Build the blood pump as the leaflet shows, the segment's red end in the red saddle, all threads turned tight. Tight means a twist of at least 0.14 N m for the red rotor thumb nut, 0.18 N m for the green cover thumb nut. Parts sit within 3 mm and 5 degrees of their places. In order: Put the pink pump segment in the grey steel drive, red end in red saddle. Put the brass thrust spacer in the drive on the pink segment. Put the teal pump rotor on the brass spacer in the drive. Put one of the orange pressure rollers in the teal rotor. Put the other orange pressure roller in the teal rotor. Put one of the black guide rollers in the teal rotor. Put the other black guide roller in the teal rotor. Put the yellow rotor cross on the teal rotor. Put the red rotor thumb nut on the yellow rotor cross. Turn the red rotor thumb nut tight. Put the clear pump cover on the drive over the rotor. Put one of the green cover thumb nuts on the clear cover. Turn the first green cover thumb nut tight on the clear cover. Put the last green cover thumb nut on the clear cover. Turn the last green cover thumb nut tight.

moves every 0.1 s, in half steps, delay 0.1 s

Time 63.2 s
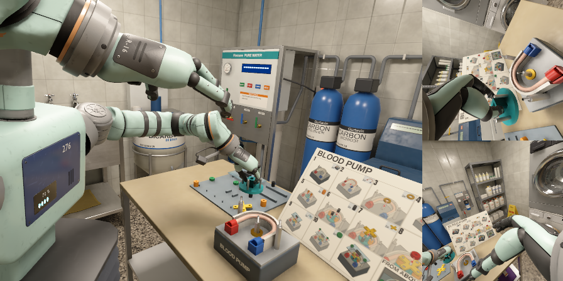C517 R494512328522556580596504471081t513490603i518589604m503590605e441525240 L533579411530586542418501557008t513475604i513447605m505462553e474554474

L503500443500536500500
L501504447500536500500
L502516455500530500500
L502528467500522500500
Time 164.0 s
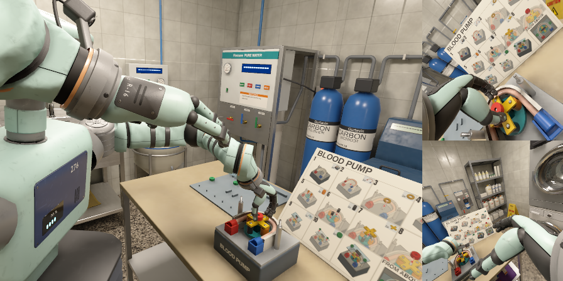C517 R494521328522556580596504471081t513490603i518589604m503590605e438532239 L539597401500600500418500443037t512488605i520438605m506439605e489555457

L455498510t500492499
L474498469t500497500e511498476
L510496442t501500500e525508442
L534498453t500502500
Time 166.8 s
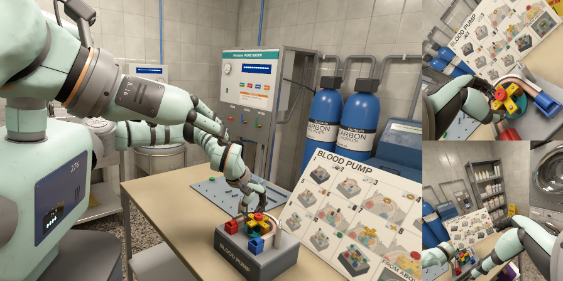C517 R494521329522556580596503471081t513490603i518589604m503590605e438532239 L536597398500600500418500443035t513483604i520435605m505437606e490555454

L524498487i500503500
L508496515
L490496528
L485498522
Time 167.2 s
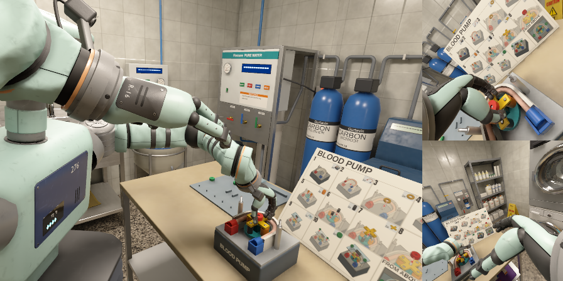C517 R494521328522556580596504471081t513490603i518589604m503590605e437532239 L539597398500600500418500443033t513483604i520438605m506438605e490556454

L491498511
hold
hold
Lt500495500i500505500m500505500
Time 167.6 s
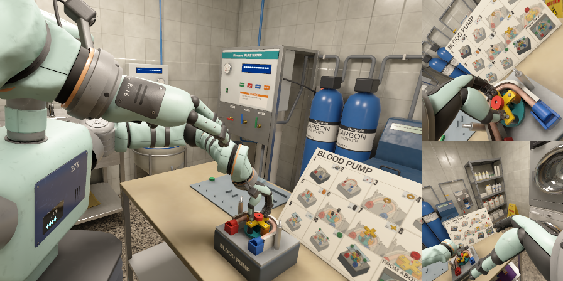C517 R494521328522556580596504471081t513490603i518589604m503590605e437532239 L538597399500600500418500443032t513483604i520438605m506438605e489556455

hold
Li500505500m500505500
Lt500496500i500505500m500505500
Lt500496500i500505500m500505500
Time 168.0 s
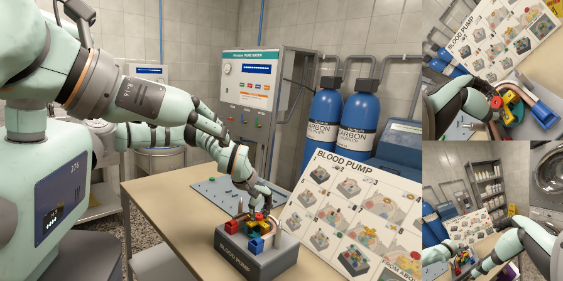C517 R494521328522556580596503471081t513490603i518589604m503590605e437532239 L538597399500600500418500443022t513479605i520444606m506444605e489556455

Lt500496500i500501500m500505500
Lt500495499i500503499m500502499
Lt501486496i499507498m499506497
Lt502477492i498512496m499510495
Lt503477491i498512496m499511495
L498496500500512500500t503476491i498514495m500512495
L498496502500536500500
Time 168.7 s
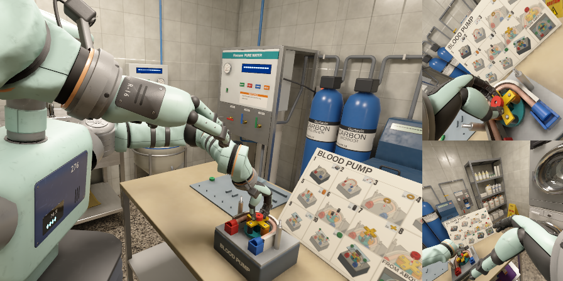C517 R494521328522556580596504471081t513490603i518589604m503590605e437532239 L538597399500600500417500444017t513476604i520445605m505447605e489557455

L498498502498552500500
L498498500498556498500m500510496
L498496498500558498500
L498496498500558500500t497476491
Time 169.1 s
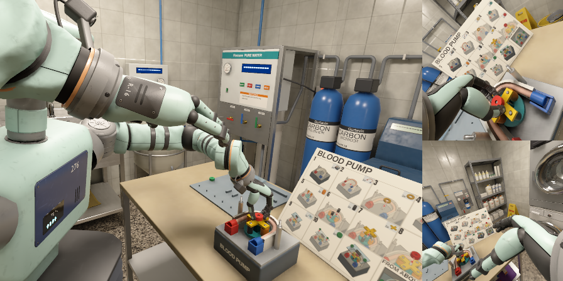C517 R494521329522556580596503471081t513490603i518589604m503590605e437532239 L538597399500600500402500479016t517476604i520446605m505448605e484564464

L497496496500558500500
L497496496500558500500t494477491
L496496497500544500500
L496496497500522500500t492477491m500507497
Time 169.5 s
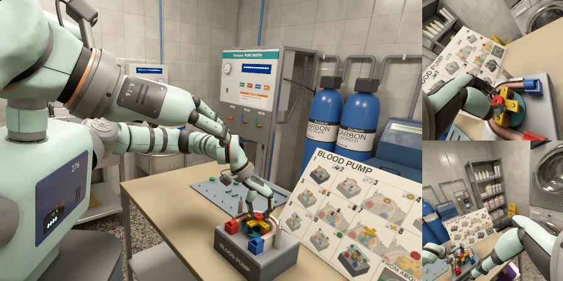C517 R494521329522556580596504471081t513490603i518589604m503590605e437532239 L538597400500600500402500520016t520476604i520445605m505450604e480568469

hold
Lt490477491
hold
Lt490477491i498513496m500510496
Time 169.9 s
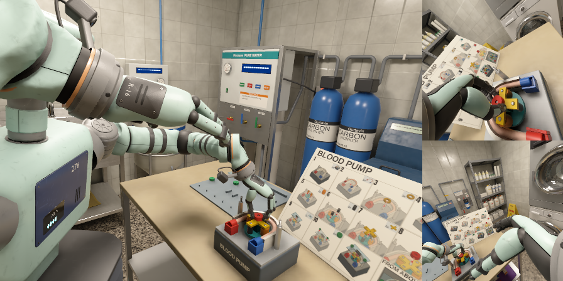C517 R494521328522556580596504471081t513490603i518589604m503590605e437532239 L538597399500600500403500526016t518475604i520446605m505448605e480569469

hold
hold
L498498500500518500500t490477491
L498498500500536500500
L496496503500542500500
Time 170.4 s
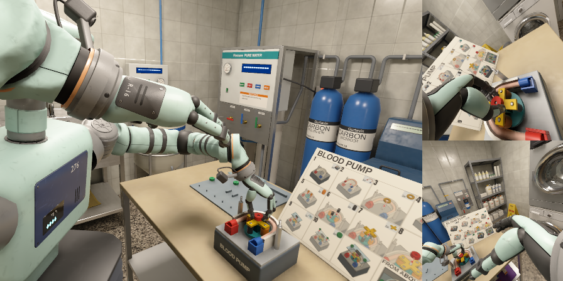C517 R494521328522556580596504471081t513490603i518589604m503590605e437532239 L538597399500600500406500534016t517475604i519447605m505447605e479570470

L498498502498540500500t489478490i499512496m500511495
L498498502498526500500
hold
hold
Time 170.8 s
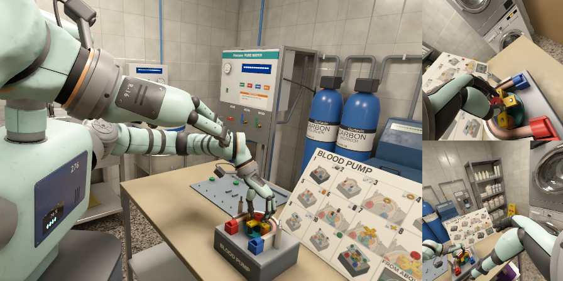C517 R494521328522556580596504471081t513490603i518589604m503590605e437532239 L538597399500600500416500554014t519474604i520447605m504447605e478571471

L499496504
hold
hold
L498498502500500500500
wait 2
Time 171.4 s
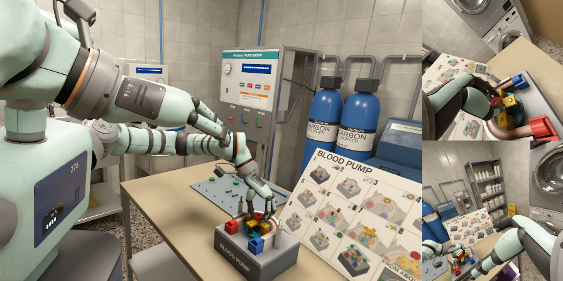C517 R494521328522556580596504471081t513490603i518589604m503590605e438532239 L538597398500600500416500554014t519474604i520448605m504447605e478571471

hold
Lt495488496i499506498m501507497
Lt498498500i500501500m500501500
Lt500501500i500499500m500499500
Lt499501500i500499500m500498500
Lt498502500i500498500m500498500
Lt498503500i500498500m500497500
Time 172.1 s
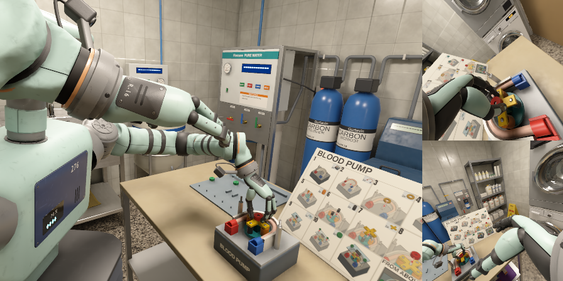C517 R494521328522556580596504471081t513490603i518589604m503590605e438532239 L538597399500600500416500554018t521476604i521446605m504445606e478571471

Lt496506500i499494500m500494500
Lt494507500m501494499
Lt494504501m501496500
Lm501499500
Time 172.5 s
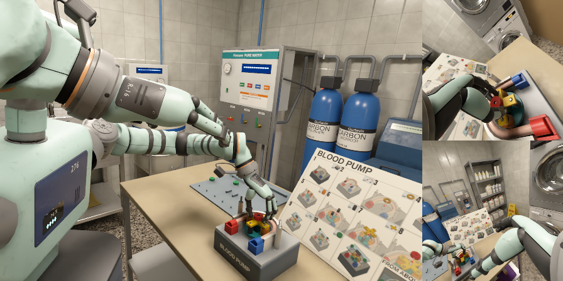C517 R494521328522556580596504471081t513490603i518589604m503590605e438532239 L538598399500600500416500554030t516482604i520440606m504439605e478571471

L498488500m501500500
L498470502t499499500
L499452506500500498500t500498500i500501500m501501500
L498434516497496496500m500501500
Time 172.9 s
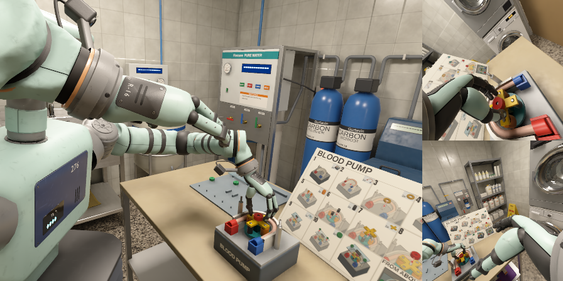C517 R494521328522556580596504471081t513490603i518589604m503590605e437532239 L538594399500600500416500554031t513482605i520439606m505439605e478568472

L499436536495490493500
L498464561490482487500
L498486577485476482500
L501496585485474480500
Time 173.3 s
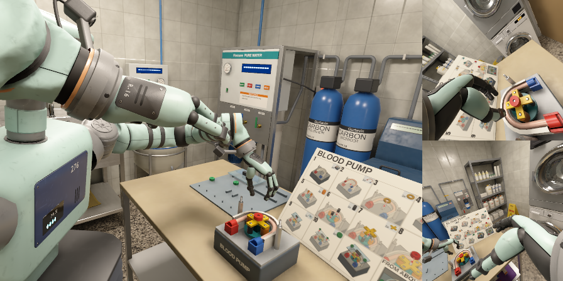C517 R494521328522556580596504471081t513490603i518589604m503590605e437532239 L538584409508599494411510545028t513481605i520440606m505440605e470565481

L501500587485474482500
L501502587485472482500
L502506589488472483500
L502510593490470485500e434510535
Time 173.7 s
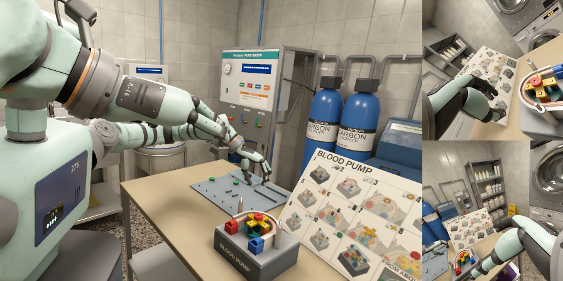C517 R494521329522556580596504471081t513490603i518589604m503590605e437532239 L540584428525596486407527524028t513481605i520440606m505440605e455566492

L503512596490470487500e439508528
L503516598493468491500
L503520600493468493500
L503520600495468493500
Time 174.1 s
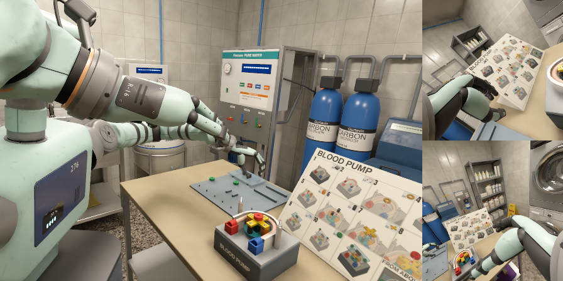C517 R494521328522556580596503471081t513490603i518589604m503590605e438532239 L541587450536592487407536499028t513481605i520440606m505440605e442566498

L503522600495468495500
L503522598493470495500
L505524598492472497500
L505526600490474501500
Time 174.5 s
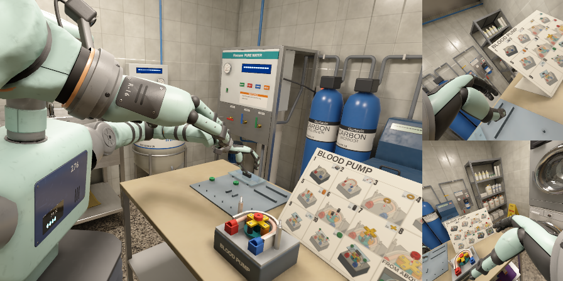C517 R494521328522556580596504471081t513490603i518589604m503590605e438532239 L542593472542590490411539476028t513481605i520440606m505440605e434567500

L505526600486476504500
L505528598481482509500
L505530598477486511500
L507530598478486513500
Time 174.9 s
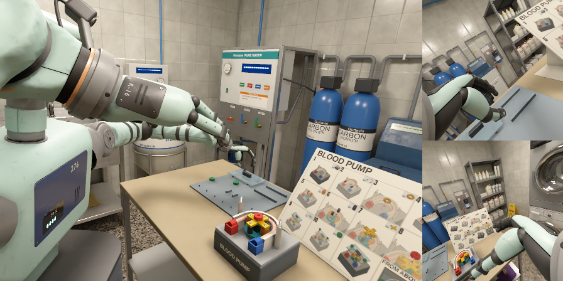C517 R494521329522556580596503471081t513490603i518589604m503590605e438532239 L544600494539591485414530458028t513481605i520440606m505440605e433566501

L507530600478486513500
L507530600476488513500
L506530594476490513500
L505526582480490513500
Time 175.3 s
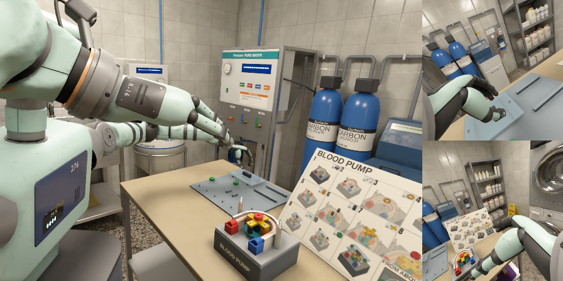C517 R494521329522556580596503471081t513490603i518589604m503590605e438532239 L545607517532590471417512446028t513481605i520440606m505440605e442571497

L505520564485492510500
L503512538491494505500
L500506518494496503500
hold
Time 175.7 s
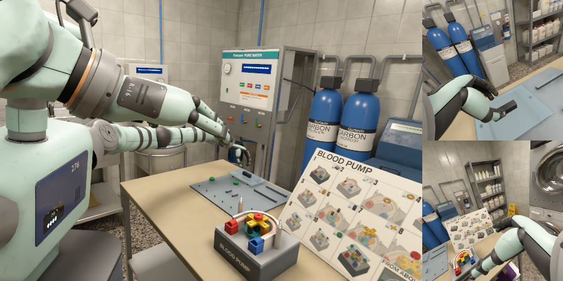C517 R494521329522556580596504471081t513490603i518589604m503590605e438532239 L546612529528588462419501441028t513481605i520440606m505440605e454572491

L498496498502500502500
hold
hold
hold
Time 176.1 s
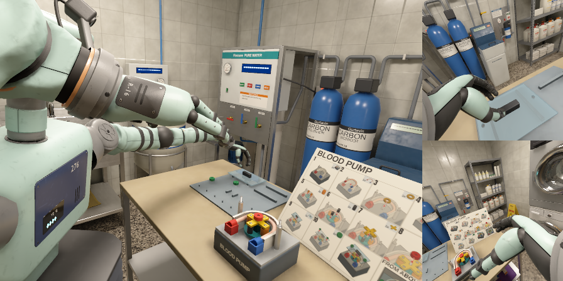C517 R494521329522556580596503471081t513490603i518589604m503590605e438532239 L546612530528588462419500441028t513481605i520440606m505440605e455572491

hold
L499496494
L497496492
hold
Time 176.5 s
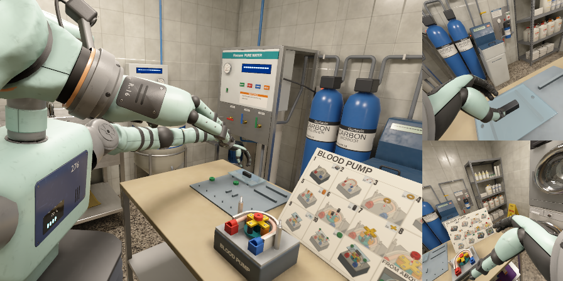C517 R494521329522556580596504471081t513490603i518589604m503590605e438532239 L546612529527588462419500441028t513481605i520440606m505440605e454572491

hold
hold
L503508492
L508522485
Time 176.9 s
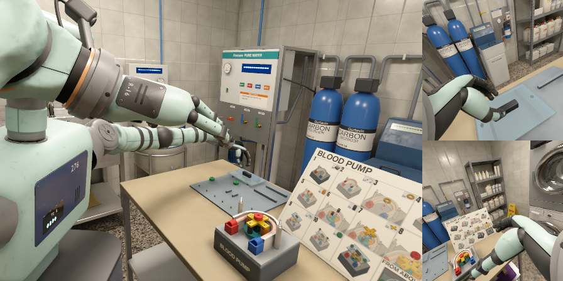C517 R494521329522556580596503471081t513490603i518589604m503590605e438532239 L547613528528588462419500441028t513481605i520440606m505440605e454573491

L508526483
L506522485
L504518487
L503514490
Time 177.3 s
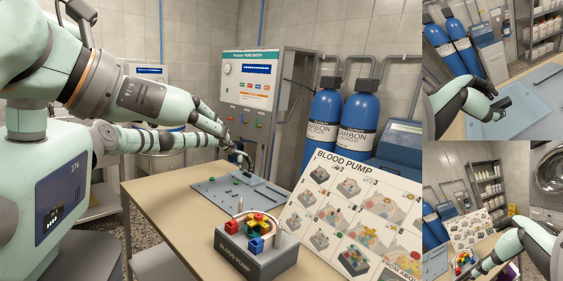C517 R494521329522556580596504471081t513490603i518589604m503590605e438532239 L549619525527588462419500441028t513481605i520440606m505440605e455576490

L501508494
hold
hold
Lt500496500i500503500m500503500
Lt500494500i500506500m500505500
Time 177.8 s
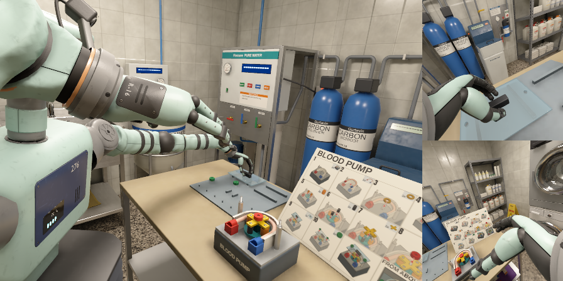C517 R494521329522556580596503471081t513490603i518589604m503590605e438532239 L549621525528588462419500441028t513481605i520440606m505440605e456577489

hold
Lt499495500i500506500m500505500
Lt499495500i500506500m500505500
Lt500495500i500506500m500505500
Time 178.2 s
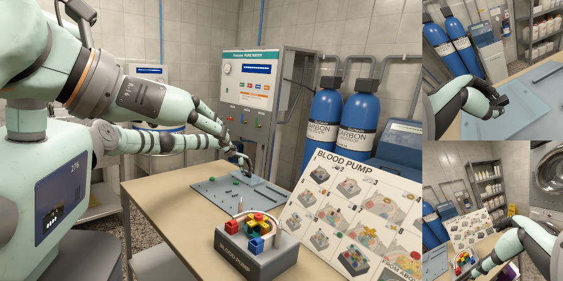C517 R494521329522556580596503471081t513490603i518589604m503590605e438532239 L549621525528588462419500441015t513474605i520447606m505446605e456577489

Lt500494500m500505500
Lt500499499i500501499m500505500
Lt501490497i499506498m500503498
Lt502480492i498510496m500507496
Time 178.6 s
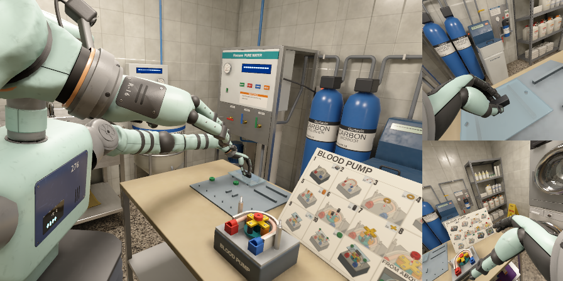C517 R494521329522556580596503471081t513490603i518589604m503590605e438532239 L549621525528588462419500441011t513473605i520450606m505450606e456577489

Lt503473488i497513495m499510494
hold
Lt503476490i498513495
hold
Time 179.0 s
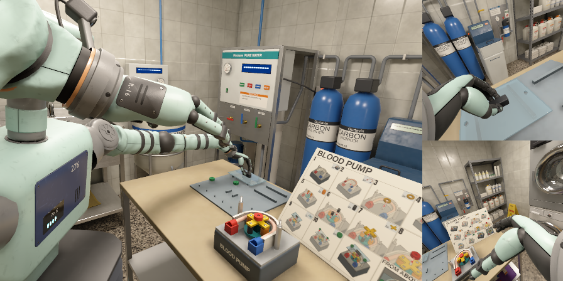C517 R494521329522556580596503471081t513490603i518589604m503590605e438532239 L549621525528588462419500441008t512471604i519450606m504450605e456577489

hold
L498478498
L497460496
L496442484
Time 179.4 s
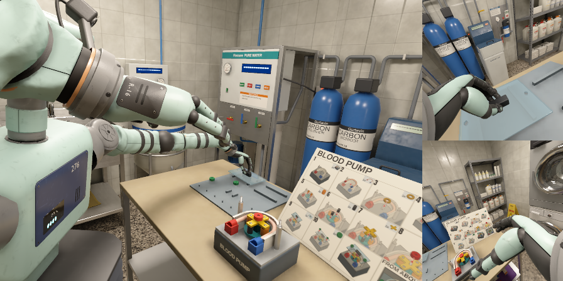C517 R494521329522556580596504471081t513490603i518589604m503590605e438532239 L549617525527588462419500441008t512471604i520451605m504450605e455575490

L494432469
L490438441
L489448417
L489452405
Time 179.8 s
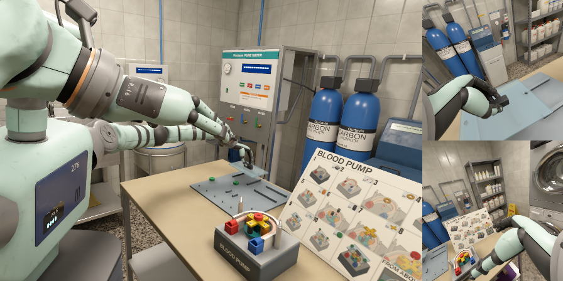C517 R494521329522556580596503471081t513490603i518589604m503590605e438532239 L548605513528589463420500441008t512471604i520451605m504450605e445569496

L489454403496500501500
L489454403
L489454405
L489454405
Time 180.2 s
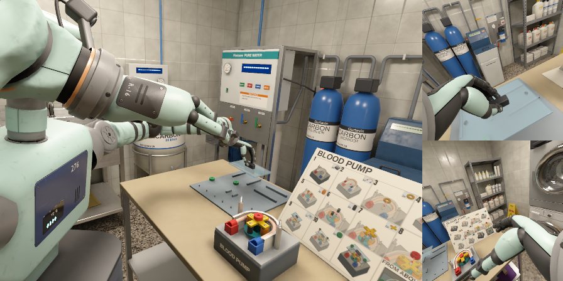C517 R494521329522556580596504471081t513490603i518589604m503590605e438532239 L546596492528588462420499440008t512471604i520451605m504450605e441561499

L489452405
L489454405498500500500
L489456405
L489460403
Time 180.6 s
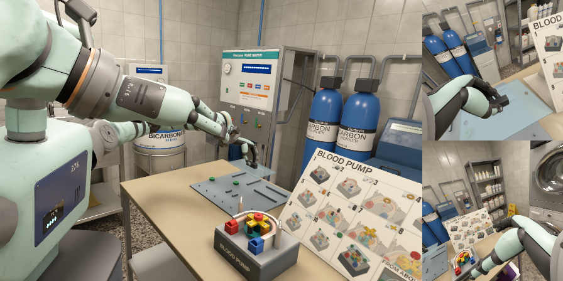C517 R494521329522556580596503471081t513490603i518589604m503590605e438532239 L544587471528588462420499440008t512471604i520451605m504450605e443558498

L489466403
L489472401498500500500
L488480399
L488486397
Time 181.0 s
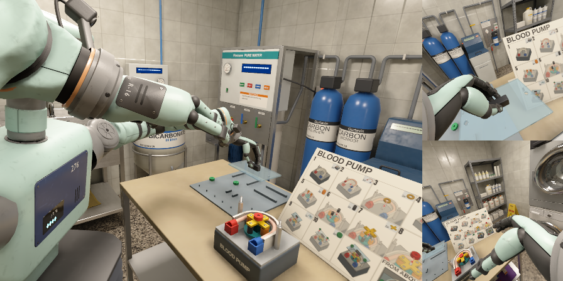C517 R494521329522556580596503471081t513490603i518589604m503590605e438532239 L542581449528588461420499440008t512471604i520451605m504450605e451558495

L488492397500500500500
L488496399
L488498399498500502500
L488498397
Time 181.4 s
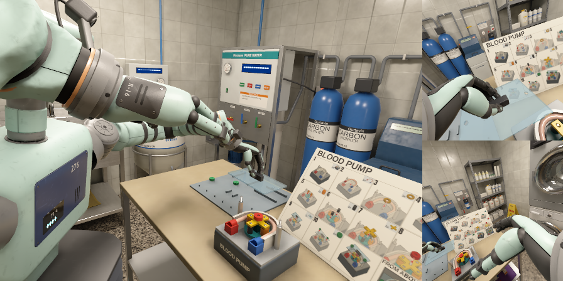C517 R494521328522556580596503471081t513490603i518589604m503590605e438532239 L540581426527588462421498439008t512471604i520451605m504450605e465561486

L488498399498500500500
L489498401
L490498409
L491506435
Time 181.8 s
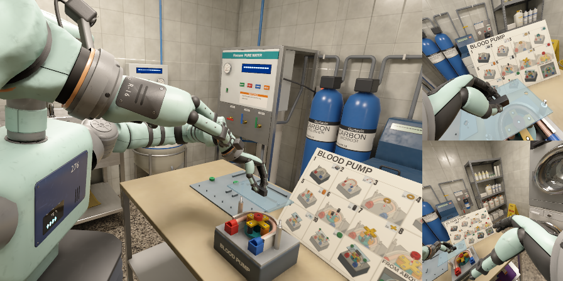C517 R494521328522556580596504471081t513490603i518589604m503590605e438532239 L538581404528588461421498439008t512471604i520451605m504450605e478561473

L493512463
L494508485
hold
hold
